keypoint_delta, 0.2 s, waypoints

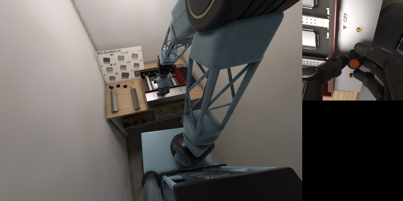R 80 648 502, 0 100 0, 32 0 -95, 24, tips 0 -21 176, 30 11 175, 0 26 179, -30 12 175. Base. Camera 795, 0 84 54, 100 0 0

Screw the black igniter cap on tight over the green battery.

R500500500498500504501500496t500499500i500501500m500501500r500501500 B500500500
